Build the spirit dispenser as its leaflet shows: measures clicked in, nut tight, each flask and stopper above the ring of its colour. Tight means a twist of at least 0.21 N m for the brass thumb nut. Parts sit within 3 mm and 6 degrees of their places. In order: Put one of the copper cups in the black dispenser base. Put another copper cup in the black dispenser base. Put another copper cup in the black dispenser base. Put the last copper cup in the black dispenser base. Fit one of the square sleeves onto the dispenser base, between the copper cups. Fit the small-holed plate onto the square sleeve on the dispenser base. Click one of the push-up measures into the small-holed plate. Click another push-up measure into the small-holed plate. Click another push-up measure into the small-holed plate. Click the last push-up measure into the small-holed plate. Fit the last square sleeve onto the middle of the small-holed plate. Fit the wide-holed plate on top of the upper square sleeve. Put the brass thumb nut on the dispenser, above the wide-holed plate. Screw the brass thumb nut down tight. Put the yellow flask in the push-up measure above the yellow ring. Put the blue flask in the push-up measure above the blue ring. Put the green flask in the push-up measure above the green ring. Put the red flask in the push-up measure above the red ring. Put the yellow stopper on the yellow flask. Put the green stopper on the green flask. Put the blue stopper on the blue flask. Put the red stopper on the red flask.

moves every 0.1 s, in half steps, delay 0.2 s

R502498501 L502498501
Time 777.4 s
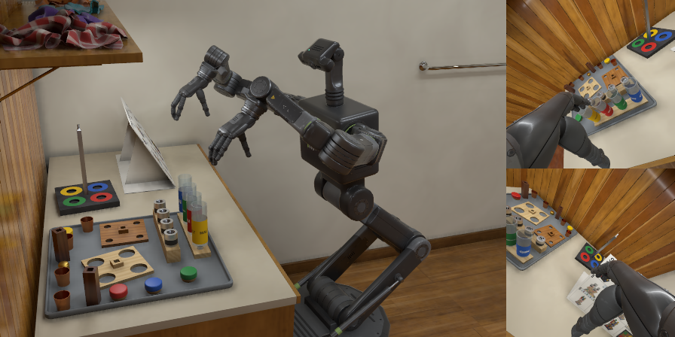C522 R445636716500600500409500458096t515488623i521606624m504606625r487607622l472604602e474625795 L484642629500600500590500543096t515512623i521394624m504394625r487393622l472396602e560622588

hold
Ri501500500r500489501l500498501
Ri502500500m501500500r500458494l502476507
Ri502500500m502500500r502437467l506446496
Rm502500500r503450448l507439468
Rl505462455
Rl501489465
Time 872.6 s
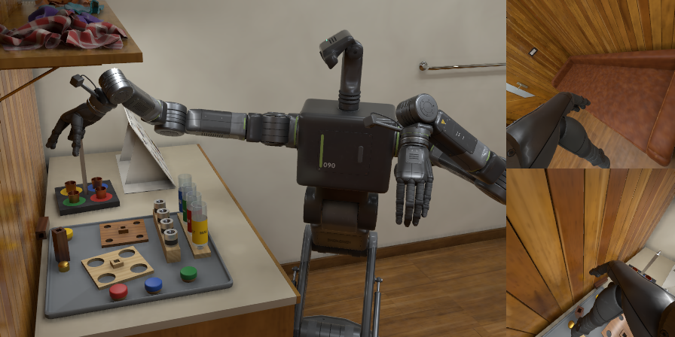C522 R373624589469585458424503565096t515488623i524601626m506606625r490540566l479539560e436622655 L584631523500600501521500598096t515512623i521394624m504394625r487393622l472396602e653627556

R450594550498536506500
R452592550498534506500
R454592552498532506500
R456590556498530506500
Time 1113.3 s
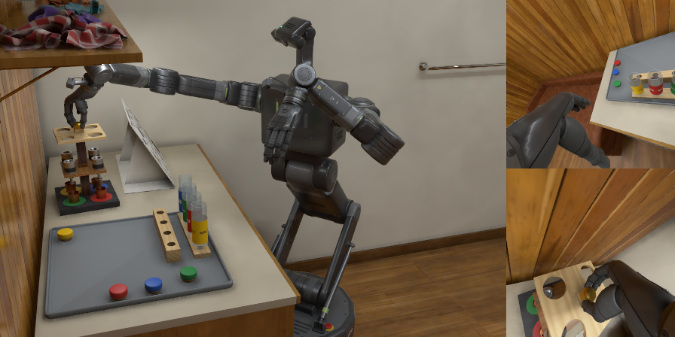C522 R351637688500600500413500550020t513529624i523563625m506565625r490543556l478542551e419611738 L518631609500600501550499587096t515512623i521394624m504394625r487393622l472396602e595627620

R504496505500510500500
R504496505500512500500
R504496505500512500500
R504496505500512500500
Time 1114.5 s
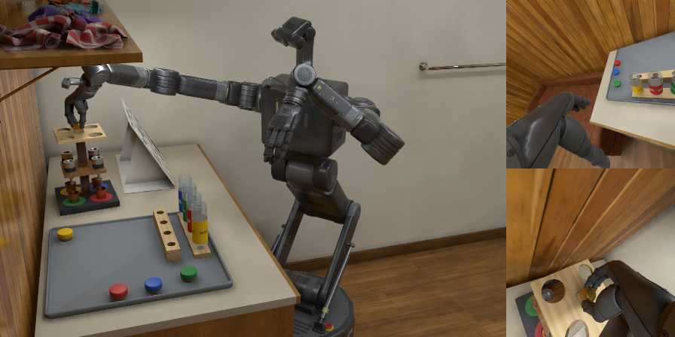C522 R351637688500600500419500558021t514529624i523563625m506565625r490543556l478542551e420610734 L518631609500600501550499587096t515512623i521394624m504394625r487393622l472396602e595627620

R507496504500500500500t503510498i499495499m500496499
Rt500499500i500501500m500501500
R505496503500500500500i500501500
R505496503500500500500t500499500i499501500m500502500
R504496500500496500500t500499500i499501500m500502500
R504498500500482500500t500494499i499505499m500506500r500499501l500499501
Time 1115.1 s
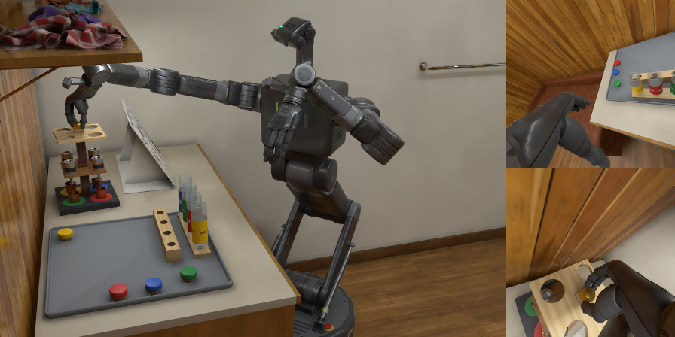C522 R351637689500600500418500558025t514526624i524566625m506566625r490543556l478542551e420610735 L518631609500600500550500587096t515512623i521394624m504394625r487393622l472396602e595627620

R504498500500466500500t501495499i500506499m500504500r500500503l501498504
R504498502500440500500t501497500m500502500r500499504l500499503e483510570
R504496502500420500500i501501500r500498507l501498505
R503496504500408500500t501501501i501499501l500500503
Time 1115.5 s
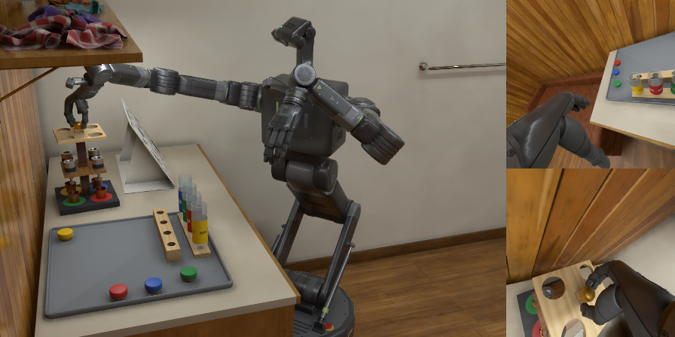C522 R352637688500600500412500548034t514522624i523570625m506571625r490542557l478541552e418611739 L518631609500600501550499587096t515512623i521394624m504394625r487393622l472396602e595627620

R504496502497408501500r500499505l500500503
R504496502497426501500l500500502e494512554
R504496500499448502500
R504494497500472500500
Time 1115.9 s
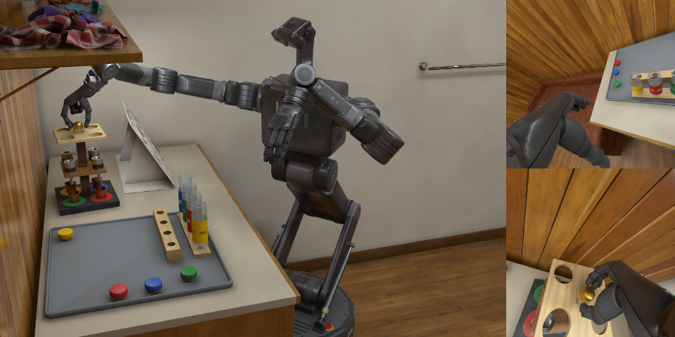C522 R352637689500600500400500491035t515522625i524572625m506571625r490540564l478540557e416615755 L518631609500600500550500587096t515512623i521394624m504394625r487393622l472396602e595627620

Rl500500501
hold
hold
Rl501499501
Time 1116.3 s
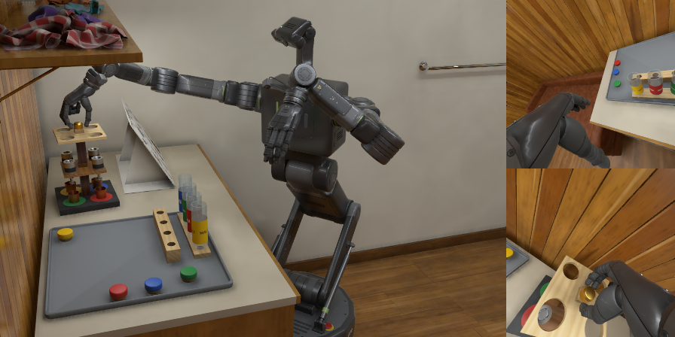C522 R352637688500600500405500468034t515522625i524571626m506571625r490540566l478540559e415615759 L518631609500600501550499587096t515512623i521394624m504394625r487393622l472396602e595627620

Rt500506500i500494500m500496501
R502498501
Rt500506500i500494500m500495500
Rt500501500i500498500m500494500
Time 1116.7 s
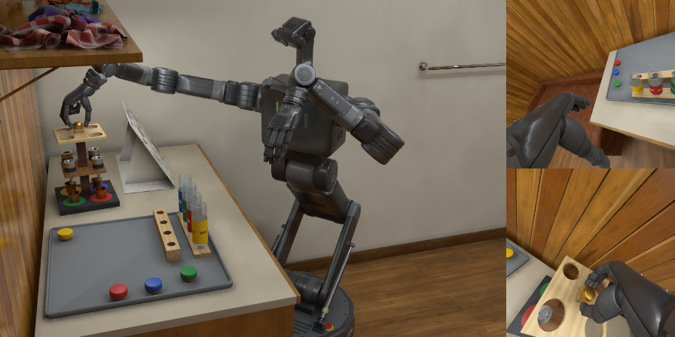C522 R352637689500600500405500468029t515525625i524568626m506569626r490540566l479539560e415615759 L518631609500600500550499587096t515512623i521394624m504394625r487393622l472396602e595627620

Rm500494500
Rt501509498i499495499m500497499l500500499
Rt502523492i498488496m500491495r500500498l500500498
Rt503534487i497483494m500486493r500500497l500500497
Rl501500497
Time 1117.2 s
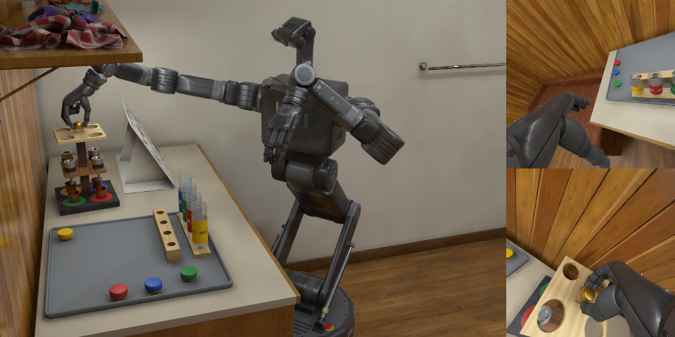C522 R351637688500600500405500468024t515526625i524565626m506565626r490540566l479539559e415615759 L518631609500600500550499587096t515512623i521394624m504394625r487393622l472396602e595627620

R502496501t504533487i497483494m499485493r500500497
R502496501500502500500t505533487r500500497l501501497
R502496501500506500500t505534486
R502496501499512502500t506536484i498481493m500484492r500500497l500500498
R502496501499518502500l500500498
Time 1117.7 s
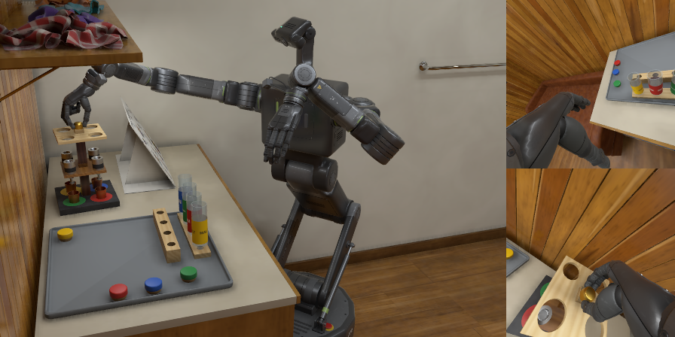C522 R351637688500600500405500468021t514528624i523564625m506565625r490540562l479539556e415615759 L518631609500600500550500587096t515512623i521394624m504394625r487393622l472396602e595627620

R502496501500522500500r500501497l500500498
R502496501500524500500m498483492l500501498
R502496501500524500500
R501496503500522500500t509536484i495483494r499501499l500501499
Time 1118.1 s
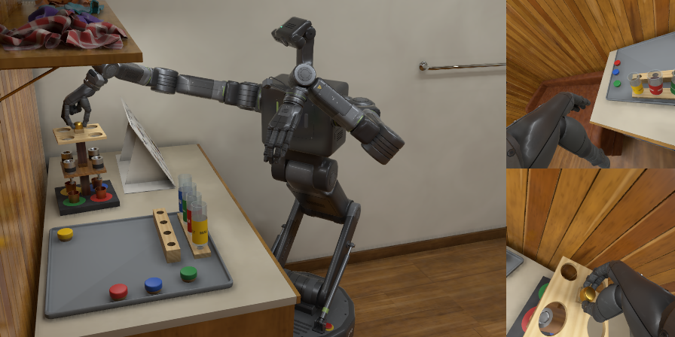C522 R351637688500600500402500480021t512528624i526563625m507565625r491541558l479540552e416615757 L518631609500600500550500587096t515512623i521394624m504394625r487393622l472396602e595627620

R501496503500514500500
R501496503502508501500
Rt510536484r500501499l500501499
hold
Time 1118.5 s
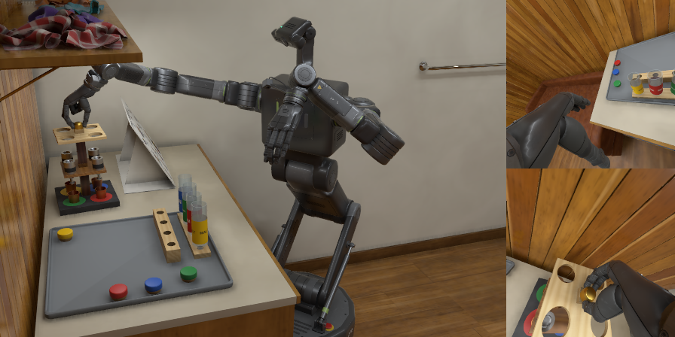C522 R352637688500600500400500492020t512529624i524563625m504565625r490541557l479541551e416614755 L518631609500600501550499587096t515512623i521394624m504394625r487393622l472396602e595627620

hold
R501496503500508500500
R501496503500514500500
R500496504499516502500
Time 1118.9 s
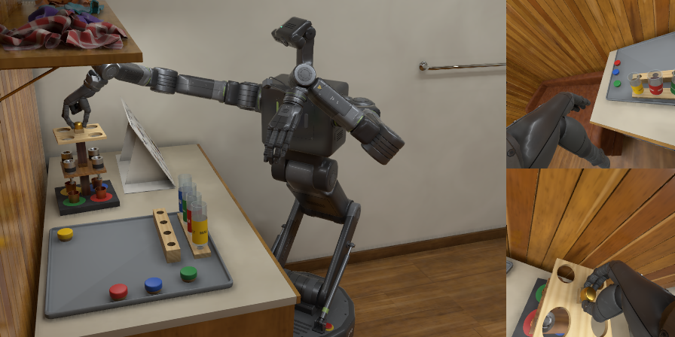C522 R351637688500600500400500494020t513529624i524563625m504565625r490542556l478542550e416614754 L518631609500600500550500587096t515512623i521394624m504394625r487393622l472396602e595627620

R502496505499516502500
R502496505500516500500
R502496505500514500500
R502496505500510500500
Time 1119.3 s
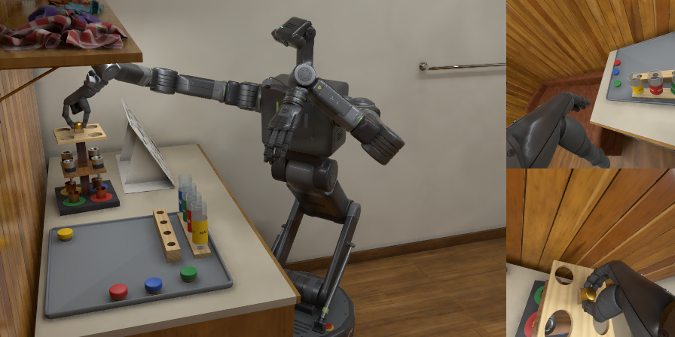C522 R351637688499600499400499503020t512529624i524563625m505565625r490542556l478542550e416614753 L518631609500600501550499587096t515512623i521394624m504394625r487393622l472396602e595627620

R502496505500508500500t512536484i497483493r500501500
hold
hold
Rt510528490i497487496m501487495
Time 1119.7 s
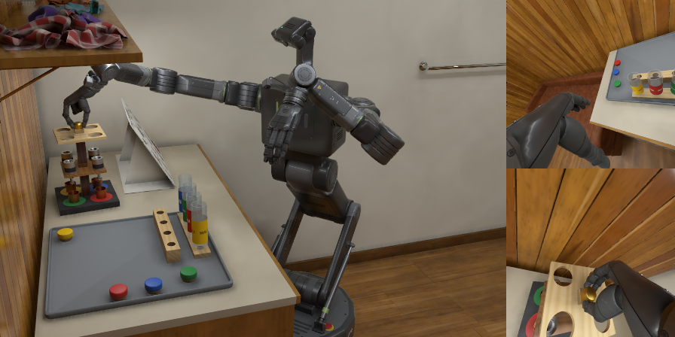C522 R351637688500600499400500508020t512529624i524562625m505565625r490543556l478542550e416614751 L518631609500600501550499587096t515512623i521394624m504394625r487393622l472396602e595627620

R504496505502500501500t503510498i499496499m500495499
Rt500499500i500501500m499500500
Rt500499500i500501500m499501500
R503496504500500500500t500498499i499501499m500502499
R504496502500496500500t500498500i499501500m500502500
